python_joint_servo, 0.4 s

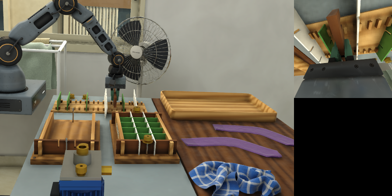R joints -17 42 99 0 39 104, 514 138 68, 0 0 -100, -100 -6 0, 12. Torso joints 502. Base. Camera 534 -1605 563, 8 96 -27, 100 -6 7
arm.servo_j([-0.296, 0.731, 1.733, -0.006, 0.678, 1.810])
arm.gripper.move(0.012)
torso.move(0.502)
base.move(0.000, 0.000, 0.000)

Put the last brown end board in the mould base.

arm.servo_j([-0.262, 0.549, 1.793, -0.004, 0.805, 1.653])
arm.gripper.move(0.000)
